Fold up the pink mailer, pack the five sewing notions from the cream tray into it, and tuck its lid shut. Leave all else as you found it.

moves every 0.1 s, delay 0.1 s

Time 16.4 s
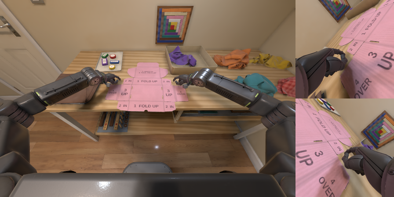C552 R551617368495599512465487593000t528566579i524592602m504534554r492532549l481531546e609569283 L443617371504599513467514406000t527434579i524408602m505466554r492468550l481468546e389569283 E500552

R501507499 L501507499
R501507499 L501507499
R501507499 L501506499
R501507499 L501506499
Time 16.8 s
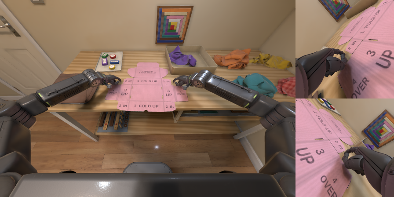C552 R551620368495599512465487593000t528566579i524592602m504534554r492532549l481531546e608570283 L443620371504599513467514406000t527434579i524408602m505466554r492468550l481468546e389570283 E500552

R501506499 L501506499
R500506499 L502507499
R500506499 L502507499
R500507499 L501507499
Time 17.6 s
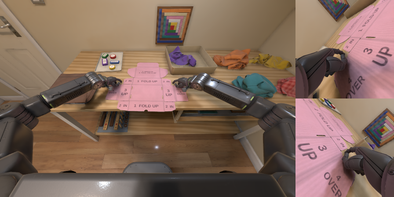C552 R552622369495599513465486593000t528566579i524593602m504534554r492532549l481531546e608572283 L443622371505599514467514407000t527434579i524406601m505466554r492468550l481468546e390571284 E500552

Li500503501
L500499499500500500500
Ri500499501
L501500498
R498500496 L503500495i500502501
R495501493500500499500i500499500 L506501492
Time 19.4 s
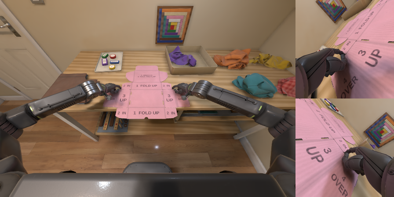C552 R548622353495599514465486593000t528566579i524593602m504534554r492532549l481531546e614572274 L445622353505599514468515407000t527434579i524408602m505466554r492468550l481468546e382571272 E500552

R498501481i502497501 L500501479
R499501484 L500501484
L501501489
hold
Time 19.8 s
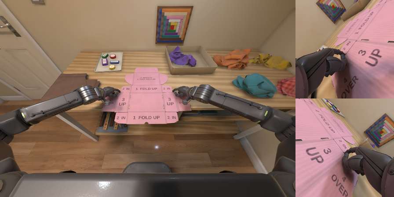C552 R548622348495599514465485593000t528566579i524592602m504534554r492532549l481531546e616572272 L445622347505599514468515406000t527434579i524408602m505466554r492468550l481468546e380570269 E500552

Li502503501
Ri503497501
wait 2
R502500500 L498500501
R505497502 L495498503
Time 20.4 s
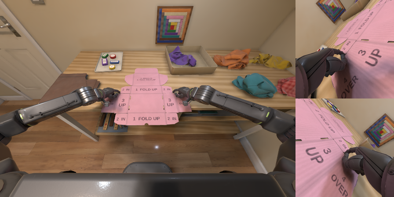C552 R548622347495599514465486593000t528566579i524592602m504534554r492532549l481531546e616572271 L445622346505599514468515406000t527434579i524407602m505466554r492468550l481468546e380570268 E500552

R507489504500499500500 L493493504500502500500
R507481504501498500500 L493486505500503500500
R504479502502495500500i499500500 L492480506501505500500i500502500
R500483496502492501500i498502499 L490479508502507499500i499499499
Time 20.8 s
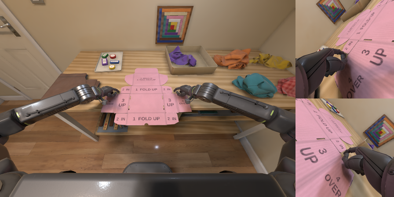C552 R550618348495599514463485592000t528566579i526590603m504534554r492532549l481531546e617569270 L443619348505599514465515407000t527434579i526411603m505466554r492468550l481468546e379568268 E500552

R492491484502488501500i498503499 L485484513502513499500i498497499
R482497472502485502500 L481490520502518499500
R472501459502481502500e506495490 L478494527501521500500
R465502451502478502500 L477496532501522500500
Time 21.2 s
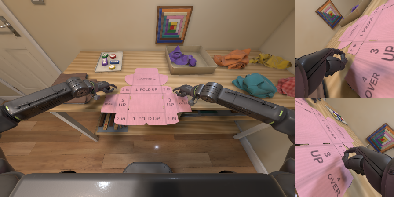C552 R545616341491598515450482584000t528566579i525592602m504534554r492532549l481531546e619567267 L437615354509599514449516415000t527434579i524408602m505466554r492468550l481468546e378564268 E500552

R460502447502477502500 L479498535501522500500
R458502446502476502500 L481499538501522499500
R457502447501476502500 L484501541501523499500
R457502449501475501500 L487502541501522499500e534511542
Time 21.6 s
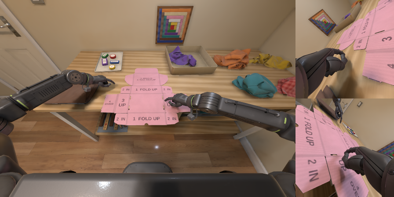C552 R532617324485598515429479568000t528566579i524592602m504534554r492532549l481531546e620568266 L431615366512599511430517431000t527434579i524408602m505466554r492468550l481468546e384567277 E500552

R459502454500475501500 L492502529501516500500
R462504460500475501500 L496500515
R466507468499476500500 L499499504
R472511476499478499500
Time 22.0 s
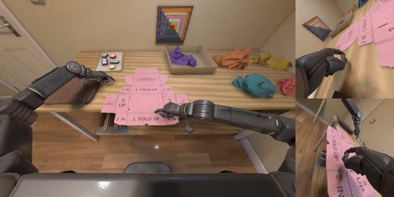C552 R519618310481598511413478545000t528566579i524592602m504534554r492532549l481531546e617571270 L428616374514598510421517441000t527434579i524408602m505466554r492468550l481468546e390568285 E500552

R481510485499484499500
hold
hold
hold
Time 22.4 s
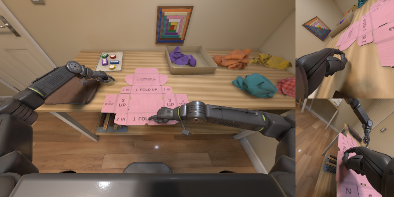C552 R514621306481598507408480533000t528566579i524592602m504534554r492532549l481531546e614572274 L429616374514599510421517441000t527434579i524408602m505466554r492468550l481468546e391568285 E500552

hold
Li496489495
Li497485492
hold
Li500491493
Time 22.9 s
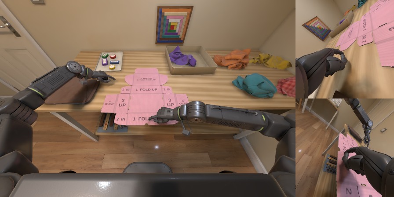C552 R514621306481598507408480533000t528566579i524592602m504534554r492532549l481531546e614572274 L429616374514599510421517441000t527434579i521396596m505466554r492468550l481468546e391568285 E500552

Li501491493
Li501491492
Li501491491
hold
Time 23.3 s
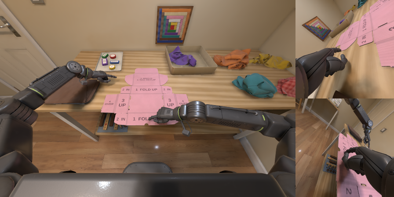C552 R514621306481598507408480533000t528566579i524592602m504534554r492532549l481531546e614572274 L429616374514599510421517441000t527434579i522384587m505466554r492468550l481468546e391568285 E500552

hold
R500506499 Li500495494
R500512500
R500516500 Li501495494
R501516500 Li501496495
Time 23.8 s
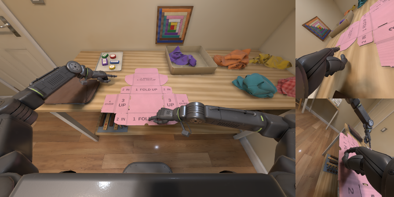C552 R514624307481598507408480533000t528566579i525593602m504534554r492532549l481531546e614573274 L429616374514599510421517441000t527434579i522381583m505466554r492468550l481468546e391568285 E500552

R500516500 L502503501501501499500
R500515501 L505507503501503498500
R500511501i499499501 L509512506502505497500
L515514509503506496500
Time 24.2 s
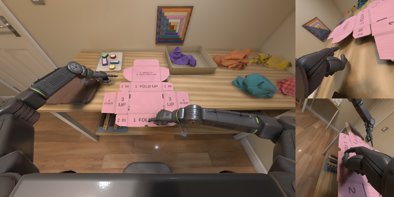C552 R514629307481598507408479533000t528566579i524593602m504534554r492532549l481531546e613576274 L430618375516598511420519444000t527434579i523379581m505466554r492468550l481468546e393570287 E500552

Ri499498501 L524512512503506496500
Ri500498500 L533507513503506495500
L540504512503506495500
Ri500499500 L542503511504505494500
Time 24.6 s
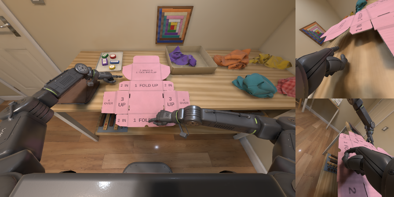C552 R514629307481598507408479533000t528566579i524592602m504534554r492532549l481531546e613576273 L439621379522597512417525450000t527434579i523379581m505466554r492468550l481468546e400574292 E500552

L540502509504504494500
R500498500 L535500507505503493500
R500488500500501501500 L527495505504503493500
R501476502501503503500 L520491503504502494500
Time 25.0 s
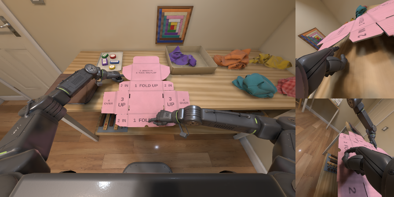C552 R514628307481598507408479533000t528566579i524592602m504534554r492532549l481531546e613576273 L452621382530594516417534455000t527434579i523379581m505466554r492468550l481468546e406577295 E500552

R501470507502507505500 L512491502i500498497
R501471515503511506500 L506494500i500496494
R501477525503516506500e501500499
R500482534504519507500i500501500 Li500496494
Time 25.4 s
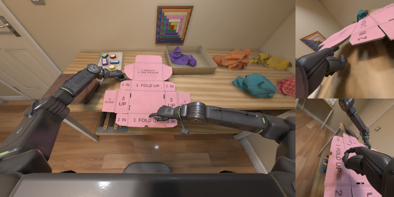C552 R514619312476596512413473542000t528566579i524592602m504534554r492532549l481531546e615574272 L455619383533593517418537457000t527434579i522378579m505466554r492468550l481468546e408578296 E500552

R499488536504521506500 Li501496494
R498494533504522506500 Li501496494
R498499528504523505500 Li501496494
R497502524505523504500 Li501497494
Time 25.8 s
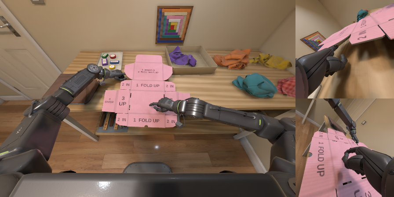C552 R514616323474594522428466560000t528566579i524593602m504534554r492532549l481531546e612579272 L455619383533593517418537457002t527434579i523374574m505466554r492468550l481468546e408578296 E500552

R496504520505523504500 Li500499498
R495505517504522503500 Li500501502
R496506511503517502500 Li499502503
R497506507502512501500 Li499503504
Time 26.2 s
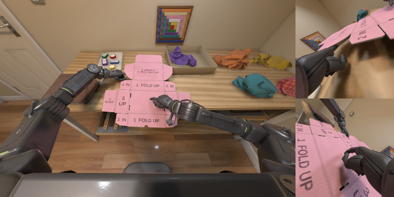C552 R512618330477592532446461575000t528566579i524593602m504534554r492532549l481531546e606589272 L455619383533593517418537457001t527434579i523375575m505466554r492468550l481468546e408578296 E500552

R498508503502508500500 Li499504506
R499510501501505500500 Li499507508
R499512500501504500500 Li499508509
R499514500 Li500505505
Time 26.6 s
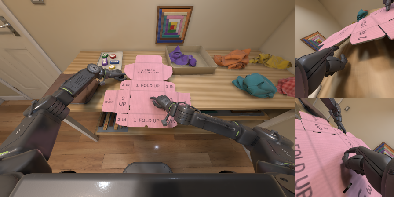C552 R512621331479591535452459578000t528566579i524593602m504534554r492532549l481531546e604594271 L455619383533593517418537457000t527434579i522382584m505466554r492468550l481468546e408578296 E500552

R499516499500502500500e496506498 Li500502502
R500517499i500498500 Li501497496
R500514499i501497501 Li501493491
Li502491489
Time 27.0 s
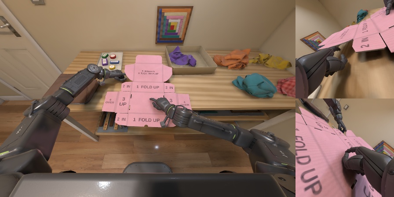C552 R512625332479591536454458578000t528566579i524599599m504534554r492532549l481531546e603595270 L455619383533593517418537457000t527434579i522382584m505466554r492468550l481468546e408578296 E500552

Li501490487
Rt500499502i501493503 Li501494493
Ri501492503 Li500498498
Rt500498503i501491504 Li499504506
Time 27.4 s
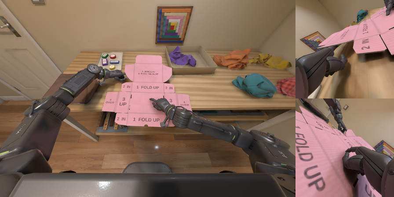C552 R512625332478591536454458578000t528567578i524599599m504534554r492532549l481531546e603596270 L455619384533593517418537457002t527434579i523374574m505466554r492468550l481468546e408578296 E500552

Ri501490504 L504497498500502499500i499507510
Rt499497503i501489504 L512495497501506498500i499507509e506497505
Ri501488504 L516487493501510498500i500504505
Ri501488504 L515477489500515500500i501498498
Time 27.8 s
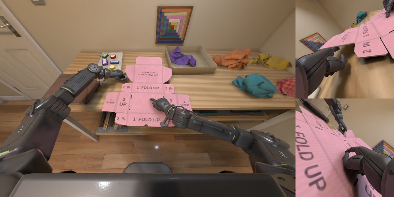C552 R512625332479591536454458578000t527567578i524597599m504534554r492532549l481531546e603596270 L458618383535592516416539461000t527434579i521383585m505466554r492468550l481468546e409577297 E500552

L511468484499518503500i503496494
Rt500497503i502487505 L506463480499521506500i505496494
L503462476498522509500i507496494
Rt500497504i502486505 L499464473498521512500i508496494
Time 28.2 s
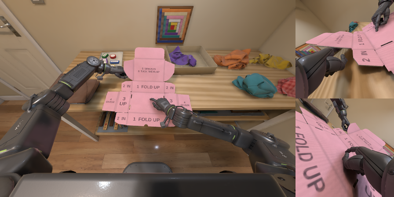C552 R512625332478591536454458578000t528566579i524597600m504534554r492532549l481531546e603596270 L460607377533594508408534480000t527434579i523382584m505466554r492468550l481468546e409571299 E500552

Ri501485505 L497467471498520514500e492471502
Ri501484505 L496471468499519516500i502496494e488467500
Rt499497503i500484505 L496476466499517517500i498495494e485463497
Ri499485505 L497480463500516518500i493495494e484463495
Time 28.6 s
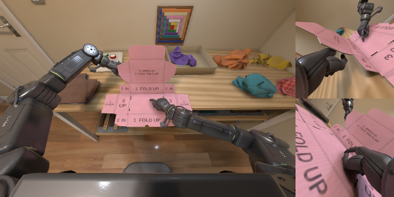C552 R512625332478591536454458578000t528566579i526592602m504534554r492532549l481531546e603596270 L459597367517599501401517501000t527434579i525380582m505466554r492468550l481468546e405561299 E500552

Ri498486504 L497486459501515519500i492495493e482462492
Re499501501 L498492452501513520500i493496493e480463487
L499501449502510518500i499496494e479466484
Ri498488503 L499510449501506515500i508496494e479476482
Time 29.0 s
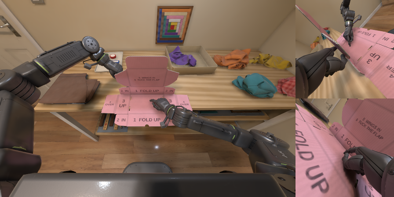C552 R512625332478591536454458578000t527565579i526590603m504534554r492532549l481531546e603596270 L457594352495600502401495516001t527434579i515375575m505466554r492468550l481468546e398548295 E500552

Ri497488503 L499517455501503511500i513497495
L499520463500501508500i512500500
Ri497489503 L500512480500500504500i512505506
R501505500 L500496503499499499500i509509511
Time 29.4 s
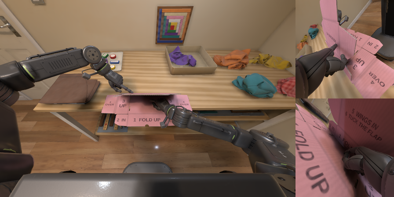C552 R512625332478591536454458578000t527565579i525590603m504534554r492532549l481531546e603596270 L457600339484599503403484517002t527434579i527373572m505466554r492468550l481468546e392546290 E500552

L501483526499496494500i504511514
Ri497489502 L500479542498494489500i495511513
Ri497490502 L500485548498490485500i487511511
L499495549499488483500i488506506e517511514
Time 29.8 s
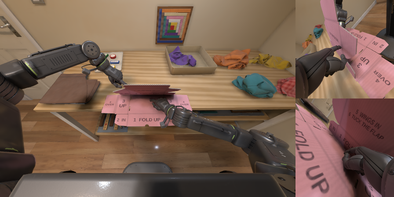C552 R512625332478591536454458578000t527565579i524590603m504534554r492532549l481531546e603596271 L457595350494600500401494512000t527434579i525386588m505466554r492468550l481468546e396547294 E500552

Ri498491502 L498506546500485482500i488499499
Ri498492502 L497513543501484483500i491490489
L494522541502483484500i498489488
Ri498493502 L489531540502483486500i506492491
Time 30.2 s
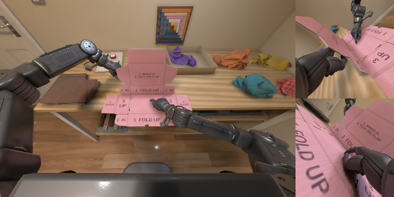C552 R512625332479591536454458578000t527565579i524590602m504534554r492532549l481531546e603596270 L456598365514599500401514494000t527434579i513380581m505466554r492468550l481468546e401553298 E500552

Rt500498503 L482536532502483490500i509499499
Ri498493502 L472536517502483495500i507502503
Ri498494502 L461531502500483502500
L450525492498483509500
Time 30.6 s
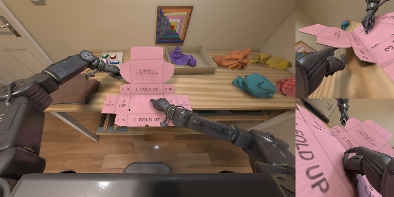C552 R512625332479591536453458578000t527566579i524591602m504534554r492532549l481531546e603596270 L448609373521598505405522476000t527434579i522379581m505466554r492468550l481468546e400561296 E500552

L454517490497486510500
Ri498494502 L470509493498491508500
Rt500497503 L487503497
hold
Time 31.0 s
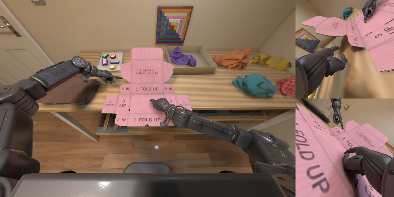C552 R512625332479591536453458578000t527566579i524591602m504534554r492532549l481531546e603596270 L436614371512599505408513463000t527434579i522379581m505466554r492468550l481468546e394560291 E500552

Ri498494502
hold
Rt500496503i498495502
hold
Rt501496503
Ri498495501 L501500500
Rt501496504
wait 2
Rt501496505 L509510490498494505500
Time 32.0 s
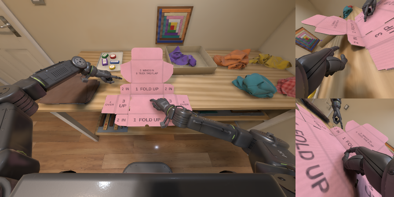C552 R512625332479591536453459578000t527566578i524591602m504534554r492532549l481531546e603596270 L436614371511599505408512463000t527434579i522379581m505466554r492468550l481468546e394560291 E500552

L517519481496489509500e491490493
L520521472496487509500
L516513467497490506500
L507500464499497502500
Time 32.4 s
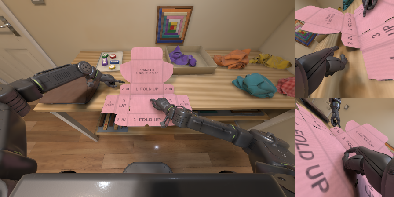C552 R512625332479591535453459578000t528566579i524591602m504534554r492532549l481531546e603595271 L441619363502600501412502452000t527434579i522379581m505466554r492468550l481468546e390557288 E500552

Rt500495505 L500489462501503498500
L500487462502508495500
L506490463503511493500i501501500
L518496467502511493500i502500499
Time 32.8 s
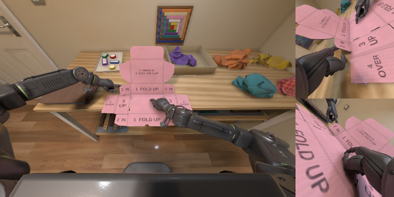C552 R512625332479591535453459578000t527566579i524591602m504534554r492532549l481531546e603595271 L442616351506600503410506457000t527434579i522380582m505466554r492468550l481468546e383555279 E500552

L529499473502509494500i503500498e496501494
L536502480501502496500
L538503485501493498500i504499499
Ri499496502 L537504489500485500500i504502503
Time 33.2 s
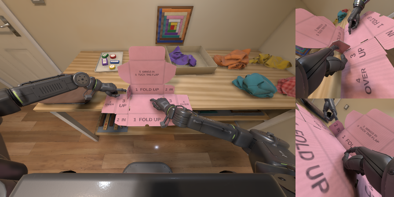C552 R512625332479591535453459578000t527566579i524591602m504534554r492532549l481531546e603595271 L452617343511599505409512461000t527434579i523380580m505466554r492468550l481468546e382555278 E500552

L535504490499480501500i503505506
L534506494498479502500i500505506
Rt500495505i499496502 L531507499498478503500i497504505
L525508503498482503500i494501502
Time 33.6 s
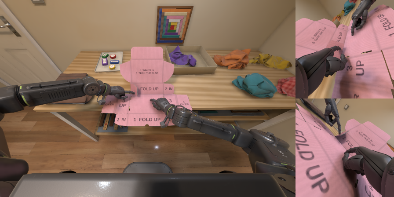C552 R512625332479591536454459578000t527566579i524592602m504534554r492532549l481531546e603596271 L463619341507600505420509441000t527434579i524385587m505466554r492468550l481468546e386552283 E500552

Ri499497501 L515506504499487502500i493497497e513501515
Ri499495501 L498498502501498498500i494492490
R501503500499500498500 L481490499503509496500i497490488
R504495498495496496500t500495506i500497501 L465485502505517494500i502491488
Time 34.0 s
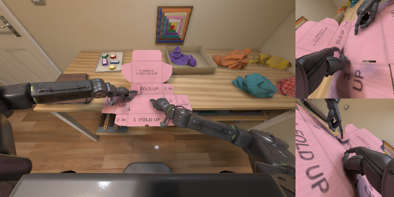C552 R512625332479591536453459578000t527566579i524591602m504534554r492532549l481531546e602596271 L464619342507600506424509436000t527434579i517378579m505466554r492468550l481468546e386552284 E500552

R507486497492492494500 L457484509505520494500i508493490
R508479499490488493500 L453489518505520493500i510499498
R507477501489487492500t500501498i500499500 L454495521504517493500i504503504
R506478504490486492500t500504496i500503499 L456499511503512495500i499504507
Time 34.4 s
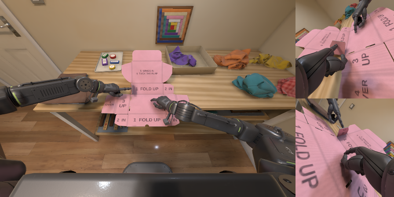C552 R514620331482595524442470576000t527561584i524589603m504534554r492532549l481531546e606587275 L450616346516598508413517454001t527434579i526375575m505466554r492468550l481468546e381554276 E500552

R505480507490485492500t500504495 L459499494501505498500
R504483510492484492500 L465497471499499503500i498501501
R504485511493485493500 L472495455497494506500i499502502
R503490508495489495500 L483495461
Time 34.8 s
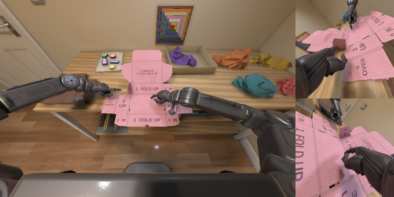C552 R516615334489599512428484567000t527565580i524592602m504534554r492532549l481531546e606577282 L437615340515599508412517456000t527434579i523378580m505466554r492468550l481468546e376555266 E500552

R502494504497494498500
hold
hold
L501500499
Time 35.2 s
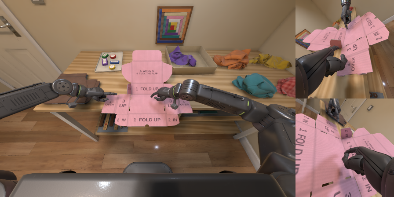C552 R516613335490599509424487563000t527565579i524592602m504534554r492532549l481531546e606575284 L435615335513599507413514454000t527434579i523379581m505466554r492468550l481468546e374554261 E500552

hold
hold
R500500499
L500499498
hold
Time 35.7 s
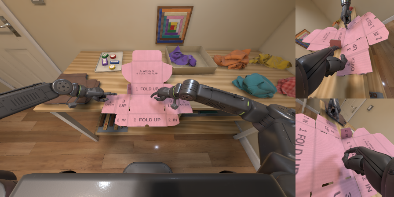C552 R516614335490599509424487563000t527565579i524592602m504534554r492532549l481531546e606575284 L435615335513599507413514454000t527434579i523379581m505466554r492468550l481468546e374554261 E500552

hold
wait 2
Rt500499502
Rt499487513i498500501m500498510r500498504l500500501
Rt495463525i496499501m500508533r500497520l501497511
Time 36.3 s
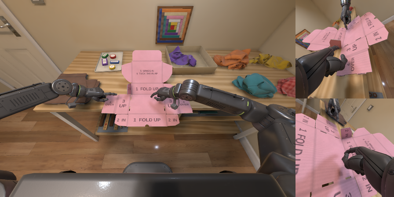C552 R516614335490599509424487563000t527565580i524592602m504534554r492531549l481531546e606575284 L435615334513599507413514454000t527434579i523379581m505466554r492468550l481468546e374554261 E500552

Rt490440524i495497502m499534548r498521548l500506535
Rt488439512i496497501m499555539r498553548l496535544
Rt489456500m499548519r498555531l494556529
Rt493477496m500526504r500538507l496551506
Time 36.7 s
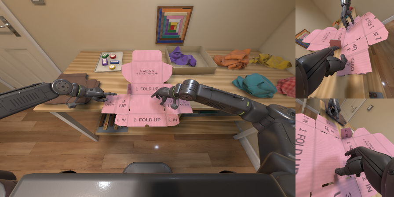C552 R516614335490599509424487563064t517505607i519590604m503572605r490561602l480547589e606575284 L435615334513599507413514454000t527434579i523379581m505466554r492468550l481468546e374554261 E500552

Rm500510499r500516498
Rr500509499l500510495
hold
Rm500501500 B491500500
